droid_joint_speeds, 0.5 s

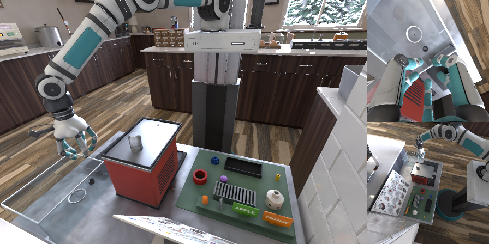R joints 30 79 50 0 51 151, 660 -348 164, 0 0 -100, -100 2 0, 45, tips 0 -30 147, 28 -10 147, 18 25 147, -18 25 147, -29 -10 146. Torso joints 847. Base. Camera 976 197 576, -79 -32 -53, -35 93 -4

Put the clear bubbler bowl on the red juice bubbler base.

[-0.01, 0.13, -0.12, 0.00, -0.01, -0.02, 0.72, 0.000, 0.000, 0.000, 0.000, 0.000, 0.000, 0.000, 0.000, 0.000, 0.000, 0.000, 0.000, 0.000, 0.000, 0.000, 0.000, 0.000, 0.000, 0.000]
